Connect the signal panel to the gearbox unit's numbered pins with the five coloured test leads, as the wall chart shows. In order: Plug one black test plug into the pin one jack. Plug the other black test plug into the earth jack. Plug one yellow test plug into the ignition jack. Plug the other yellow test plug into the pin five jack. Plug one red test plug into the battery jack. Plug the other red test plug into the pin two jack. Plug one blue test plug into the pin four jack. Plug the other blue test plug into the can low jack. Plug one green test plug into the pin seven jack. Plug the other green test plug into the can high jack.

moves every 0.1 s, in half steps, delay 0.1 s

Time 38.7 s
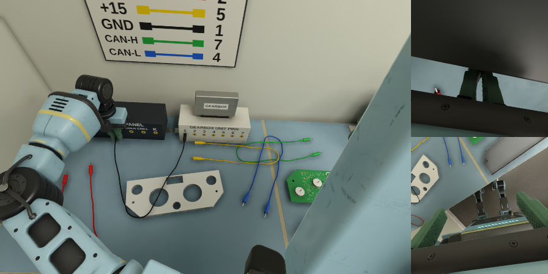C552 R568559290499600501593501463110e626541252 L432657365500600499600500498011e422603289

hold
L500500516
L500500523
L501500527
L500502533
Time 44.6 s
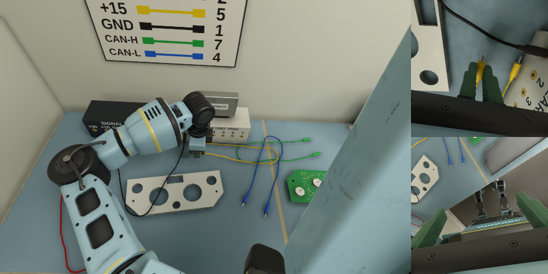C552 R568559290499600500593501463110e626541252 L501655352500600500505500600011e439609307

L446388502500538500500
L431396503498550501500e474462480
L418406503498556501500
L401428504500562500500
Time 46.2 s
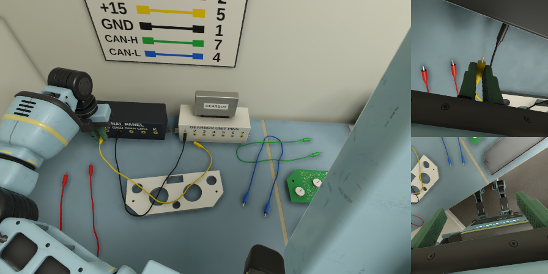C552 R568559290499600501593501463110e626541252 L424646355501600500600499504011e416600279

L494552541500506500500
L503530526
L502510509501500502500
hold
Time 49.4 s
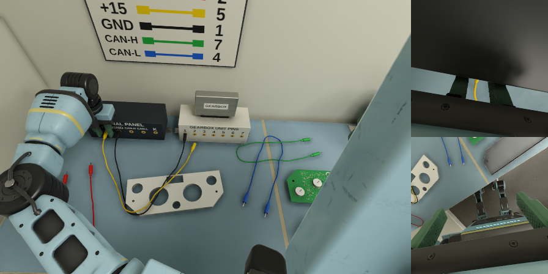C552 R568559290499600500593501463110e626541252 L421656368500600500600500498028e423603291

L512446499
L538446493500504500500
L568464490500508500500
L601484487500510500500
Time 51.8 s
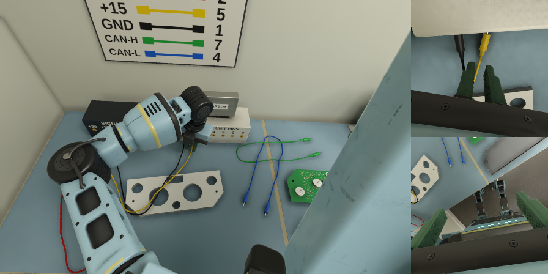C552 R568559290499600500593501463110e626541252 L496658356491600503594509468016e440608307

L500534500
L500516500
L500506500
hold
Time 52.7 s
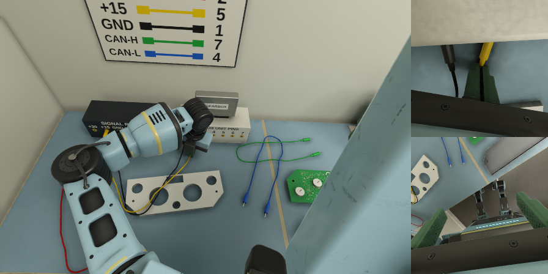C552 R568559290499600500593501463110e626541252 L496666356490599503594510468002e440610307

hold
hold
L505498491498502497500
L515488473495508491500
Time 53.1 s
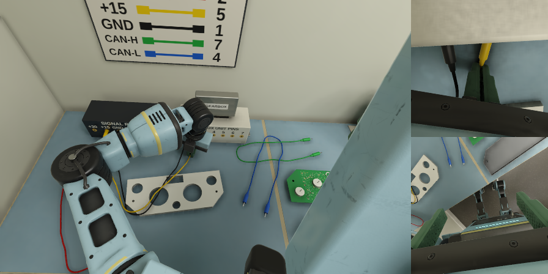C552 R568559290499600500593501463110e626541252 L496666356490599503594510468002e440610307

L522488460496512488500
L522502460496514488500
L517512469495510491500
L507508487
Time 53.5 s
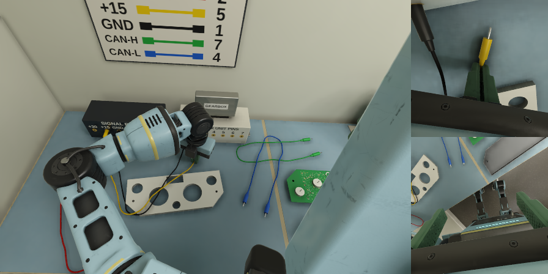C552 R568559290499600500593501463110e626541252 L500666348499600500591501460002e437610305

hold
hold
L500500500500500500524
hold
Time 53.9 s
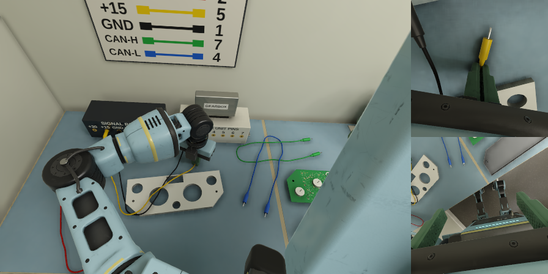C552 R568559290499600500593501463110e626541252 L501666347500600500591500459002e437610304

hold
hold
hold
hold
L505498513500510500500
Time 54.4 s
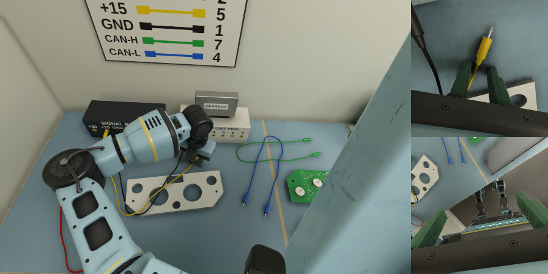C552 R568559290499600500593501463110e626541252 L501666347500600500591500459026e437610304

L511496527500520500500
L516498536500520500500
L513502536500516500500
L509506524
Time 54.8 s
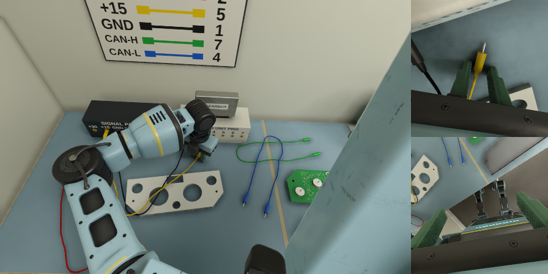C552 R568559290499600500593501463110e626541252 L502666352500600499586500450026e440611307

L502508509
L500506500
hold
L500506500500502500500
hold
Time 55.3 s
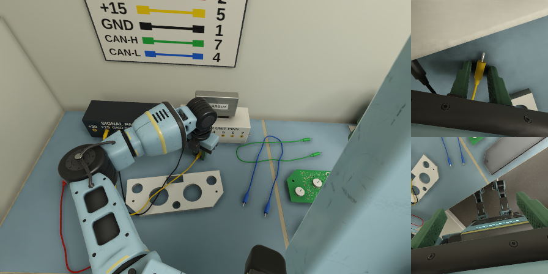C552 R568559290499600501593501463110e626541252 L503666355500600500585500447026e442612309

hold
L500506500500500500474
hold
hold
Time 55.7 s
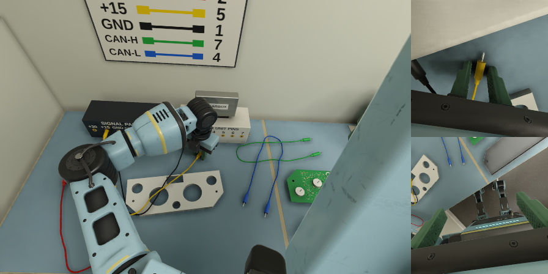C552 R568559290499600500593501463110e626541252 L503666355499600500584500446019e442612309

hold
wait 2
L500500500
L499474498
L503444498499498498500
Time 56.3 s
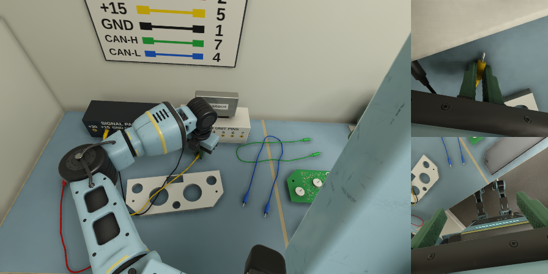C552 R568559290499600500593501463110e626541252 L503666355499600500584500446011e442612309

L515432496500488497500e507474509
L532440493500476500500e517474515
L553462489498460501500e533488522
L569486491500448500500
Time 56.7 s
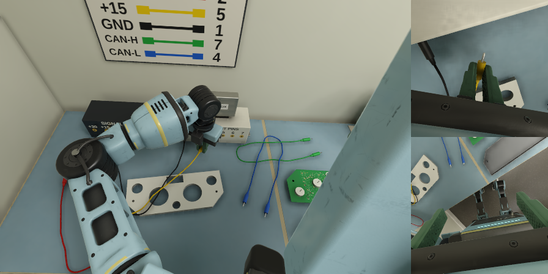C552 R568559290499600500593501463110e626541252 L507654354500600500589500454011e444607310

L574504498500442500500
L570512508500446500500
L546520530499466498500
L519526544499486498500
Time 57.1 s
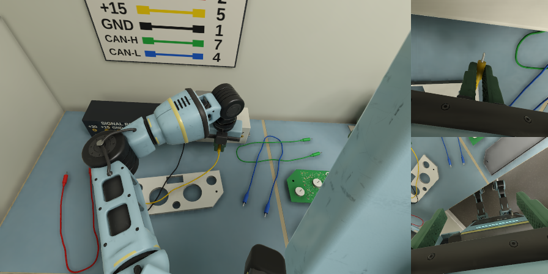C552 R568559290499600500593501463110e626541252 L520653354500600500599500487011e455608317

L503518533
hold
hold
hold
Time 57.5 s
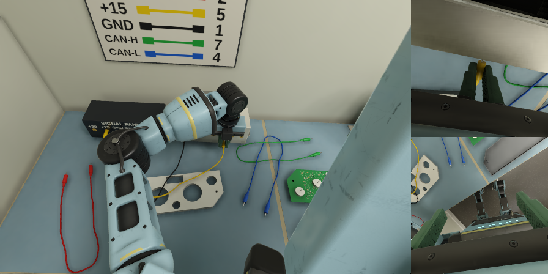C552 R568559290499600500593501463110e626541252 L524657360500600499600500497011e460610319

L499498506
L500498513
L501498514
L501500512
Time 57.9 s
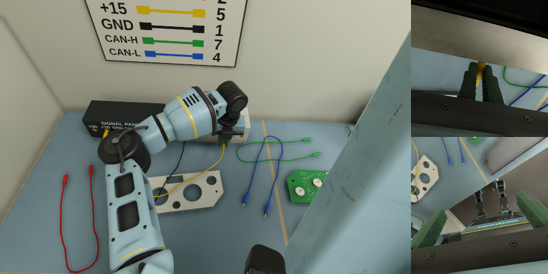C552 R568559290499600500593501463110e626541252 L524657362500600499600500497011e460610319

L501500512
L501500514
L501500517
L500500523
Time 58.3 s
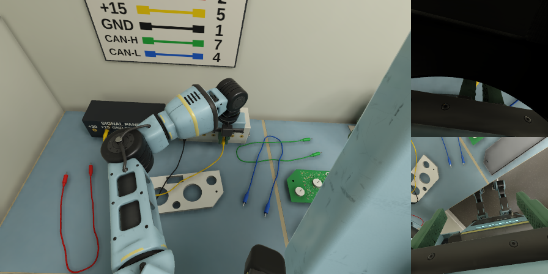C552 R568559290499600500593501463110e626541252 L524656364500600499600500497011e462610319

L501500527
L500500533
L502500534
L501498524507498499500
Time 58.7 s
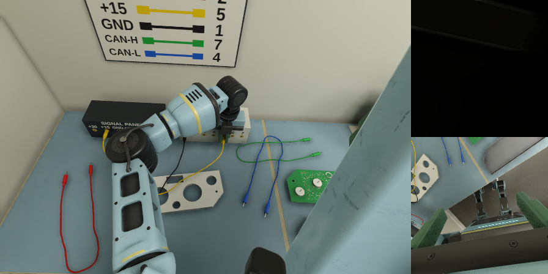C552 R568559289499600501593501463110e626541252 L524657366500600497600500497011e464610320

L501498504
L499498493
L500498490
hold
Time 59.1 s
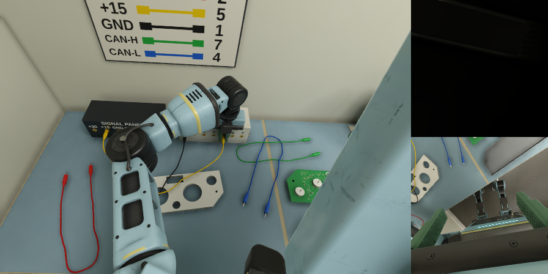C552 R568559290499600500593501463110e626541252 L524657367500600500600500498011e463610320

hold
hold
L500496490497500500517
hold
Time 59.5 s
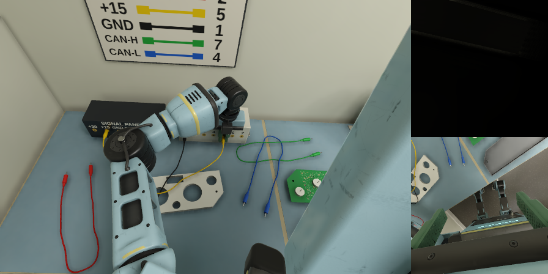C552 R568559290499600500593501463110e626541252 L524657367500600501600500498011e463610320

hold
hold
L500498503e497490500
L497472500
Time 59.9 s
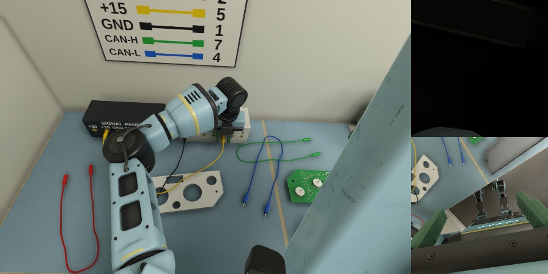C552 R568559290499600500593501463110e626541252 L524656365500600500600500498028e462610320

L490446497
L467448493500498500500
L437464488500496500500
L407482479500494500500
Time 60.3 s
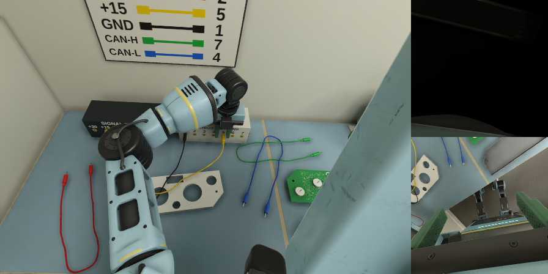C552 R568559290499600500593501463110e626541252 L521648365500600500600500498028e460606319

L386494475500492500500
L375500473500490500500
L372500473500492500500
L372500473498492501500e412482427
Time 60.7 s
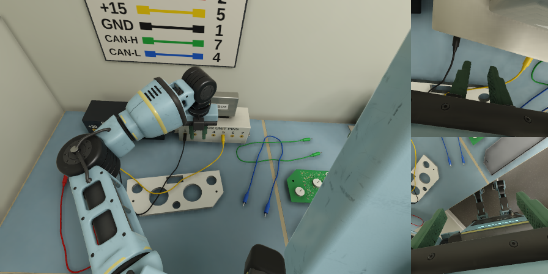C552 R568559290499600500593501463110e626541252 L498646360501600500600499504028e442605309

L372500473498492501500
L371500472500490500500
L371500472500490500500
L372500473498492501500
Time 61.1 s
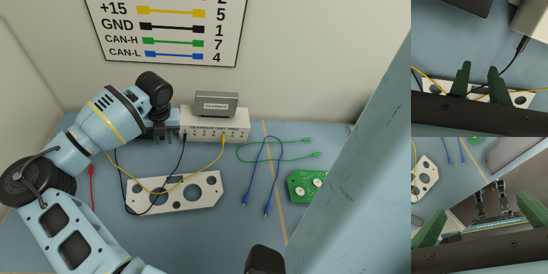C552 R568559290499600500593501463110e626541252 L474646354501600500600499509028e424602293

L375500473498492501500
L372500473500492500500
L371500472501490502500
L372500473501490502500
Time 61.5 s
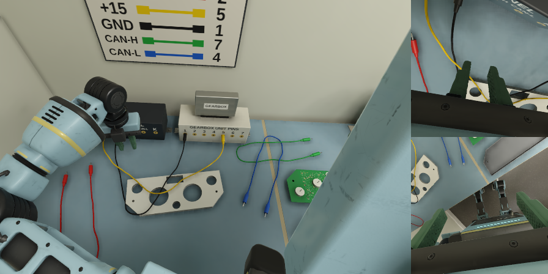C552 R568559290499600500593501463110e626541252 L444646347501600500599499516028e415599276

L378500474500492500500
L396500477498494501500
L422500482498494501500
L458500492
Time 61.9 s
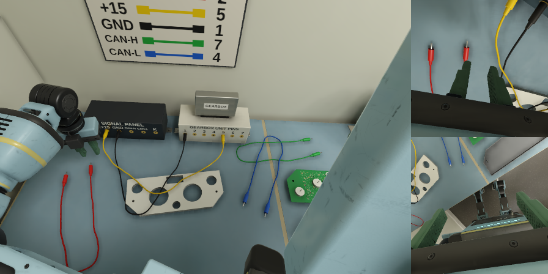C552 R568559290499600500593501463110e626541252 L418646341501600500597499523028e410596265

hold
hold
hold
L505532493501498502500e497506492
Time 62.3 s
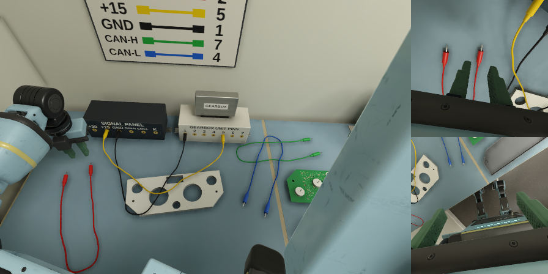C552 R568559290499600500593501463110e626541252 L413646340501600499597500524028e410595264

L506564488501496502500
L506584488500494500500
L505586491
L503566495500498500500
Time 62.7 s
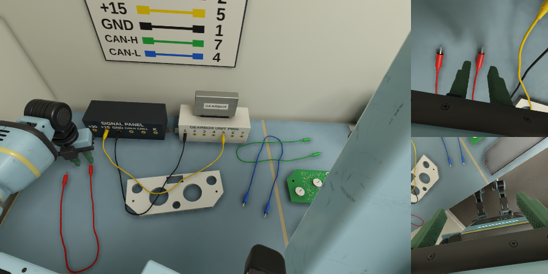C552 R568559290499600500593501463110e626541252 L414657338500600500596500527028e410596262

L503540498
L502516499
hold
hold
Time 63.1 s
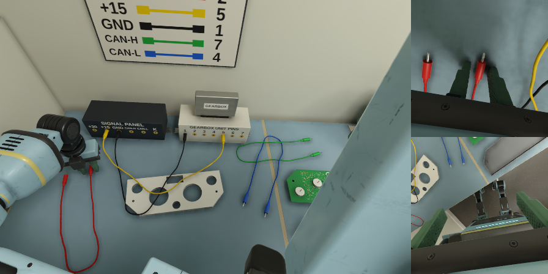C552 R568559290499600501593501463110e626541252 L414666338500600500596500528028e410596262

L500504500499500498472
hold
hold
hold
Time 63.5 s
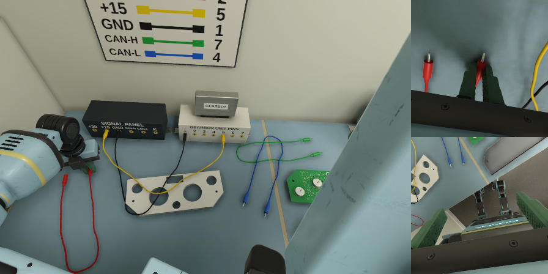C552 R568559290499600500593501463110e626541252 L414666337500600499596500528011e410596262

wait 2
L503500500502500499500
L503472500
L501436502
L499414508500504500500
L494414522500512500500
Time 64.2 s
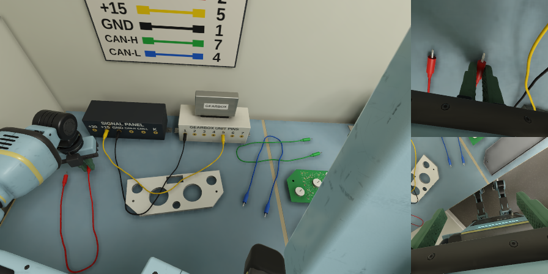C552 R568559290499600500593501463110e626541252 L414660338500600500596500528011e409595261

L488436550500526500500
L482468575498538501500
L484506584498536501500
L489534580500526500500
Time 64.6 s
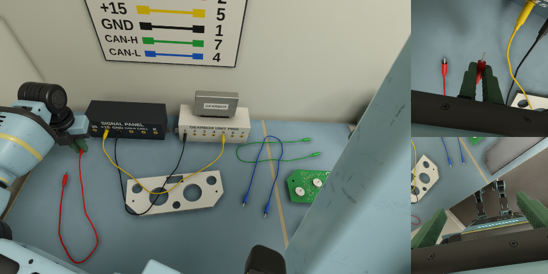C552 R568559290499600501593501463110e626541252 L412647347501600500599499510011e412597271

L493548566501514502500
L498550550
L499534528
hold
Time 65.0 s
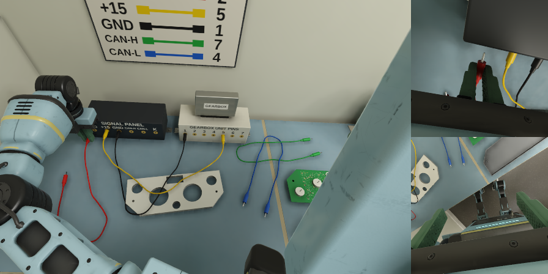C552 R568559290499600500593501463110e626541252 L410655361501600499600499498011e419602285

hold
hold
hold
hold
